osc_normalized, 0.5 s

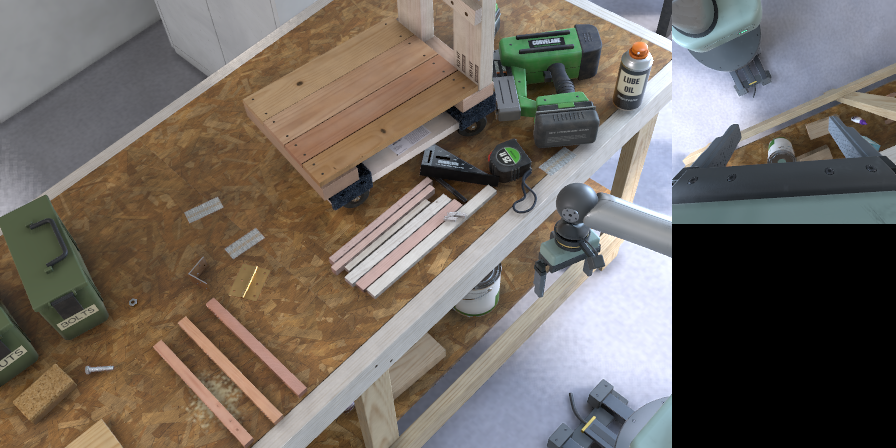R 402 134 887, -9 12 -99, 32 94 9, 110. Base. Camera -33 961 2347, 49 -33 -80, -68 -72 -12

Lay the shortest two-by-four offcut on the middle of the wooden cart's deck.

[-0.013, 0.191, -0.707, 0.166, 0.152, -0.468, -1.00, 0.000, 0.000, 0.000]
